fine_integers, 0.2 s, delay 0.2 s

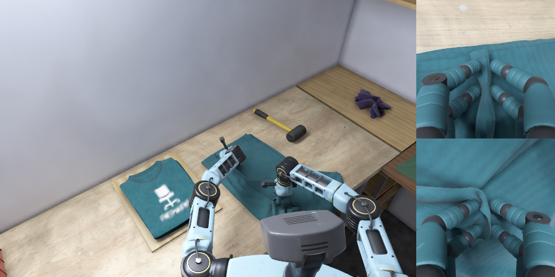R 561 13 904, 6 1 -100, 97 23 6, 10, tips 18 -14 131, 19 12 130, -19 12 130, -19 -12 130. L 760 285 912, 61 32 -73, 60 -79 15, 9, tips 19 13 131, 19 -12 131, -19 -13 131, -19 13 131. Base. Camera -247 106 2049, 69 17 -71, 20 -98 -5
56133,1261,90397,19202,24316,743,998,1839,-1415,13089,1857,1203,13028,-1857,1217,13003,-1857,-1203,13014,76025,28543,91208,-26548,-9833,-11194,912,1871,1297,13117,1857,-1234,13133,-1857,-1304,13075,-1857,1292,13116,0,0,0

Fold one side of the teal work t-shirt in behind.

56946,1468,90409,19142,24217,951,2354,1836,-1975,13123,1857,1954,13143,-1857,2041,13087,-1857,-1958,13096,76564,27892,91132,-26545,-9825,-11198,2121,1871,1897,13121,1857,-1849,13121,-1857,-2391,13046,-1857,1891,13084,-13,12,-2
